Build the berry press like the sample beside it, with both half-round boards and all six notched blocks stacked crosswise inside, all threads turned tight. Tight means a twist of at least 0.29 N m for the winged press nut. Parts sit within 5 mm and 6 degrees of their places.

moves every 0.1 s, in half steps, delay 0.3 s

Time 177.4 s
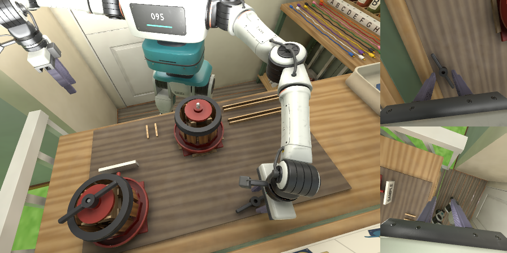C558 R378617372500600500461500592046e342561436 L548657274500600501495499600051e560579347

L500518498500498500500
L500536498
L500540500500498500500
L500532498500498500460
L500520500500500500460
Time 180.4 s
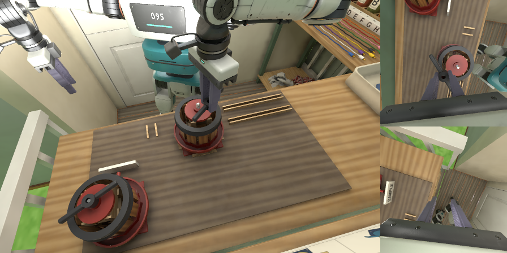C558 R378617372500600500461500592046e342561436 L508601333501600499448501585029e576550362

L490542515
L496522504500498500500
L498508500
hold
hold
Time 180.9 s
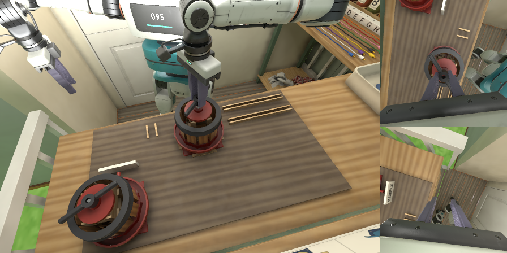C558 R378617372500600500461500592046e342561436 L501610343500600500441500581029e574550361

hold
L502500502502500502500
L502502504
L502504502
L500506500
L500506500
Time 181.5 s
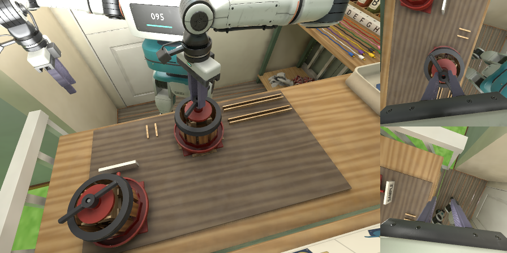C558 R378617372500600500461500592046e342561436 L501611343500600500441500581029e574551361

L500506500500508500500
L500504500500550500500
L502502500502592500500
L502502500502612500500e501514494
L502502500502616500500
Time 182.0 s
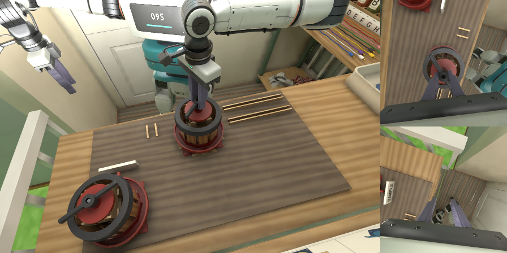C558 R378617372500600500461500592046e342561436 L501613343500600500443500582029e575552361

L504502500502616500500
L504502500500616500500e500514496
L504502498500616500500
L504502498500614500500
L504502498500614500500e498510496
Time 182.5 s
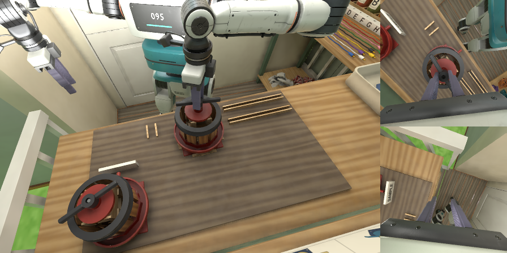C558 R378617372500600500461500592046e342561436 L501613343500600501538499592029e574556359

L506502497500616500500
L504502496500616498500
L504502496500616498500e499514494
L504502496500616500500
L505502494500608500500e500508498
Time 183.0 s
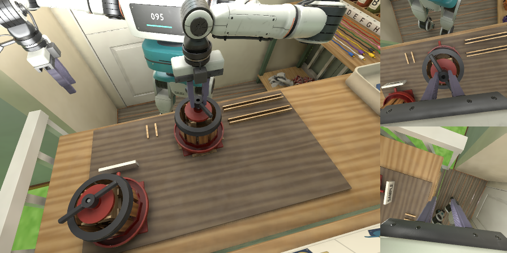C558 R378617372500600500461500592046e342561436 L501614343500600501600500508029e574559357

L505502494500566500500
L505502494500522500500
hold
hold
L505504494500500500515
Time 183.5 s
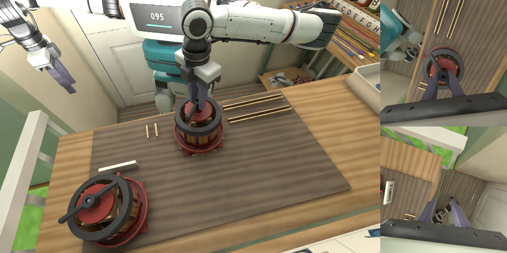C558 R378617372500600500461500592046e342561436 L501614343501600501565500424029e573562356

hold
hold
hold
L500500500500498500500
hold
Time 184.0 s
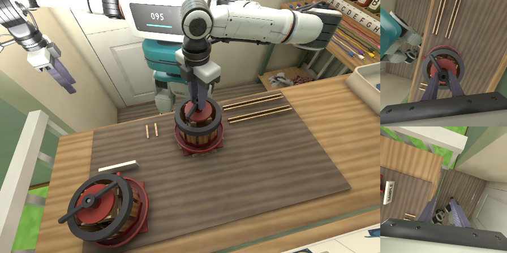C558 R378617372500600500461500592046e342561436 L501614343501600500563500423035e573562356

L500496502
L500478500
L498458502500500502500
L489456513
L479466526500500500460
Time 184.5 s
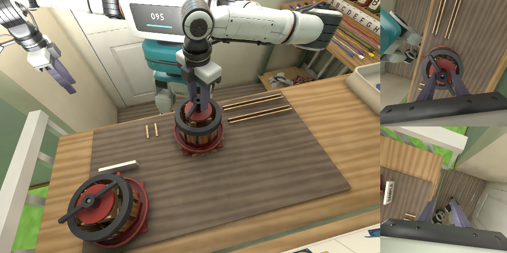C558 R378617372500600500461500592046e342561436 L502613343501600501564500423044e573562356

L467484541500500500460
L460504550500500500460
L470526539
L487540525502498500466e496508496
L524538521502490500500e531514512
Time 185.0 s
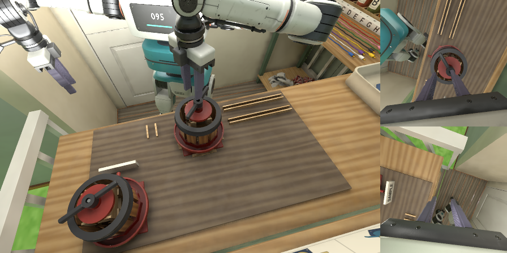C558 R378617372500600500461500592046e342561436 L496605349500600500564500423044e569558355

L561526517500478502500e561520531
L593512482500464502500e589526552
L605504439502452500500e586528558
L562502396502448498500
L496504377500448498500
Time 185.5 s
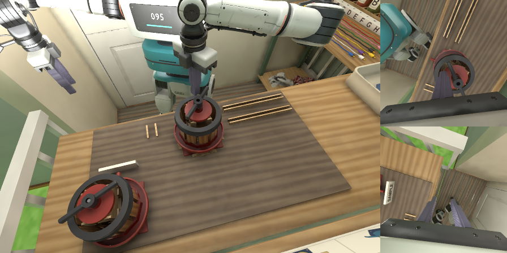C558 R378617372500600500461500592046e342561436 L502613355500600500573500431000e573560357

L422504407500448498500
L377502462498446498500e392472438
L385500539498446498500e414468460
L424500600498448500500e455470487
L501500621498448502500e522482517
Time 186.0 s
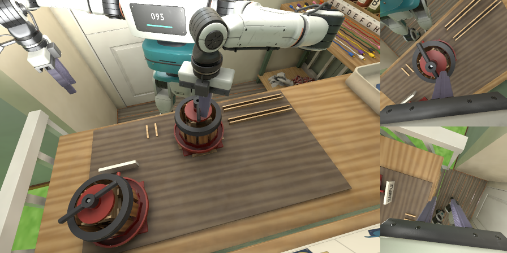C558 R378617372500600500461500592046e342561436 L502614332500600502597501474000e575563357

L571500605500448502500e580498543
L614502539500448502500e610520563
L622504471502448500500e601534566
L575502408504446500500e547524531
L510502376502446498500e476504479
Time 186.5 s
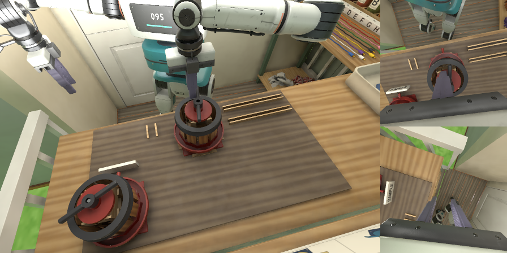C558 R378617372500600500461500592046e342561436 L500614354500600499597500523000e571557356

L437502396500448496500e422484443
L385504449500448498500e394472436
L381502525498448500500e410470456
L411500591496448500500e446470482
L482500621498448502500e511476513
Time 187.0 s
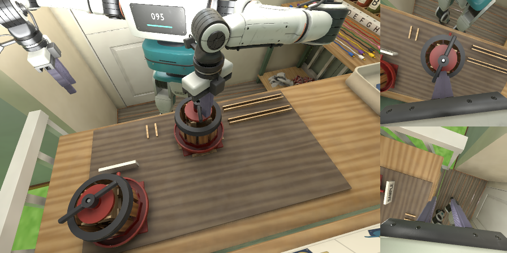C558 R378617372500600500461500592046e342561436 L504615332500600502574499567000e576560359

L558500613500448502500
L610502557502448502500
L625502484500448500500
L588504419502446498500
L525502380502446498500e493506491
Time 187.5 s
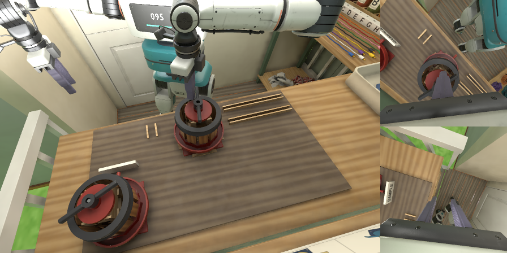C558 R378617372500600500461500592046e342561436 L498615354500600500533500594000e570554357

L452502392502448498500e433478452
L395502434500448498500
L380502511498448498500
L403502580498448500500
L471500615498448502500e497474510
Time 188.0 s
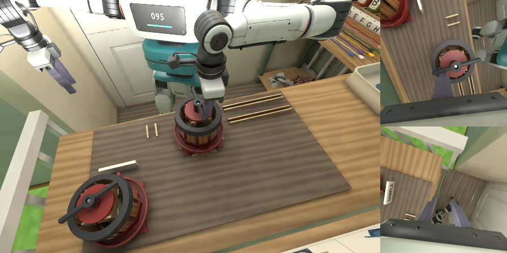C558 R378617372500600500461500592046e342561436 L505616332500600502483498599000e578558361

L541500617498448502500e556486536
L601500566500448502500e602512560
L629502502502448500500e615536569
L598504430504446500500e572536544
L549504385502448498500e512516503
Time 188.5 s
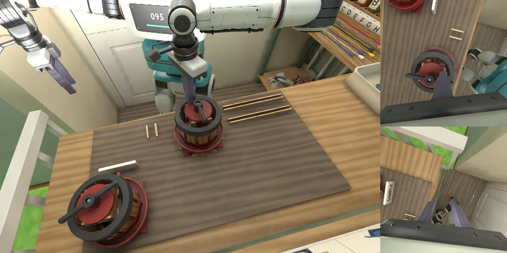C558 R378617372500600500461500592046e342561436 L497616353500600499439501579000e569551357

L500502393500460496500
L472502430500472498500
L474500467498486500500
hold
hold
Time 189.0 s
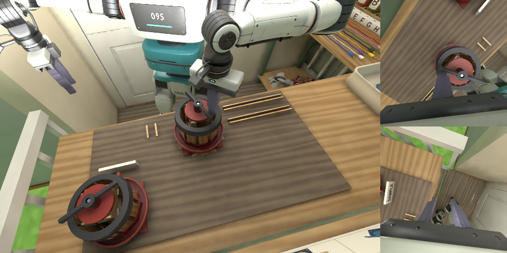C558 R378617372500600500461500592046e342561436 L512617334500600501411499545000e582557364

L500500498
L500496498
L500480500
L498462502498500500540
L491458511498500500540
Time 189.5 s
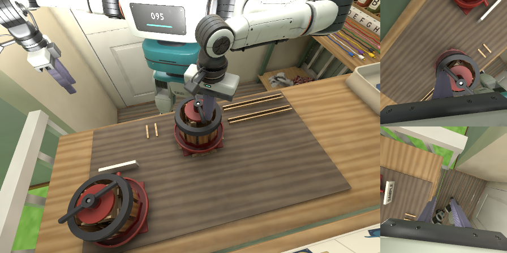C558 R378617372500600500461500592046e342561436 L509617331500600500409500541000e578556361

L483466524500498500540
L473480541500498500540
L466494551500498500540
L471508543500498500540e484488496
L481520528500500500540e488494497
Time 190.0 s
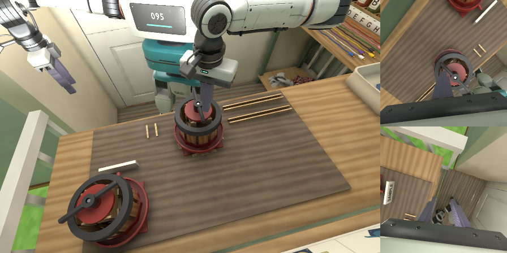C558 R378617372500600500461500592046e342561436 L507608335500600499409500541003e577552362

L490530513502506500525e496504496
L498534502502512500500
L502532500500528500500
L500524500500546500500
L500512500500566500500
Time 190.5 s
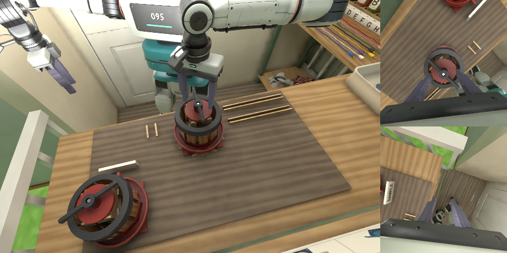C558 R378617372500600500461500592046e342561436 L501613343500600499410501543079e574550361

L502504500500580500500
L502500500500584500500e502510498
L502500500500584498500
L502500500500584498500
L502500500500584500500
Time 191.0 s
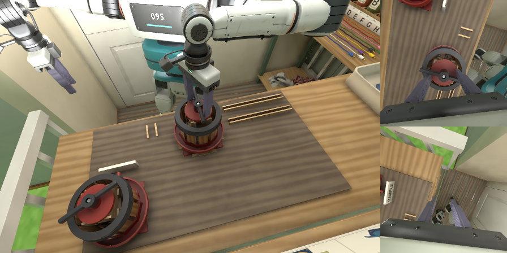C558 R378617372500600500461500592046e342561436 L501617343500600499446501584079e575555359

L502500500500576500500e502504500
L502500500500566500500
L500500500500562500500
L502502498500560500500
L502502496500562498500
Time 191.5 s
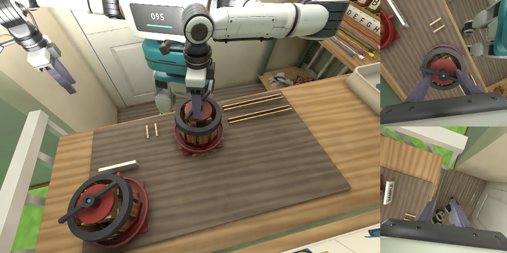C558 R378617372500600500461500592046e342561436 L502617343500600499519501598079e575557358

L502502496500560498500
L504500498500540498500
hold
L504500498498516498500
hold
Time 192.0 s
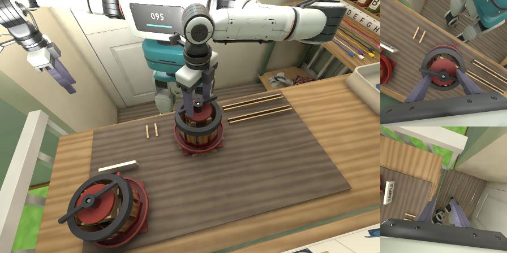C558 R378617372500600500461500592046e342561436 L501617343500600500563500578080e575560358

L504500498498512498500
L504500498500492500500e500490504
L504498498500474500500
L500482498498478500500
L500464500
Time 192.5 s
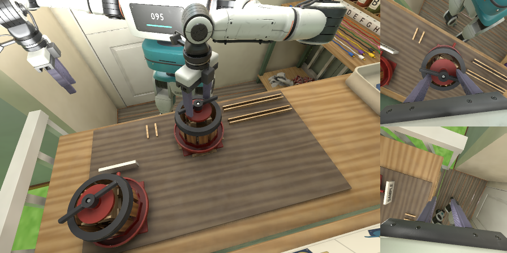C558 R378617372500600500461500592046e342561436 L501617343500600500563500578080e575560358

L510442501
L528428503
L556442506
L581468509
L607488512
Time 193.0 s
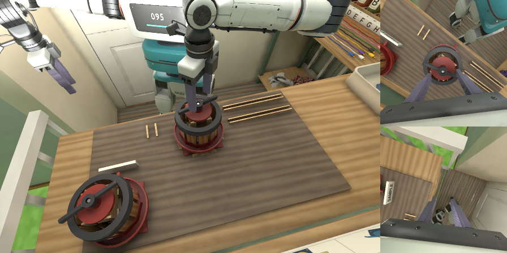C558 R378617372500600500461500592046e342561436 L503607343500600499553501585079e575556359

L623500514
L627506514
L617506513
L587506510e540524561
L556504504e523506543
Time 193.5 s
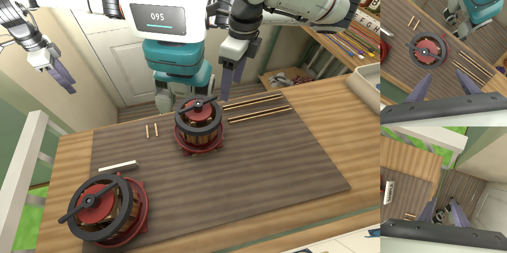C558 R378617372500600500461500592046e342561436 L530601346499600499553501585079e592562373

L526502501
hold
hold
hold
hold
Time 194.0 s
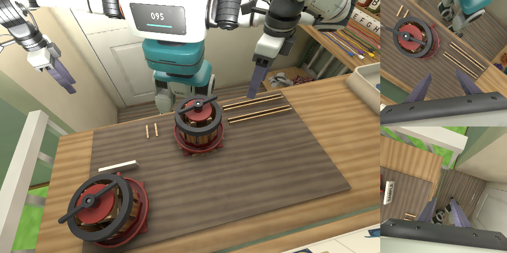C558 R378617372500600500461500592046e342561436 L547602348499600499553501585079e602569388

hold
hold
hold
hold
hold
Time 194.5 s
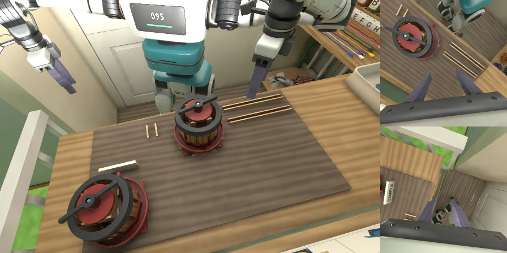C558 R378617372500600500461500592046e342561436 L547602348500600499553501585079e602569388

hold
hold
hold
hold
hold
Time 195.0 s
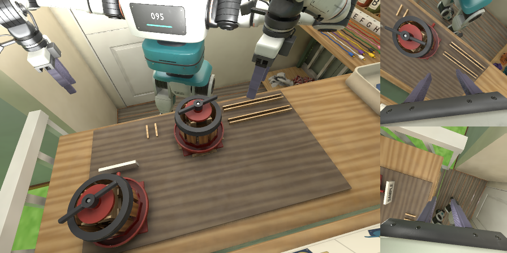C558 R378617372500600500461500592046e342561436 L547602348500600499553501585079e602569387

done
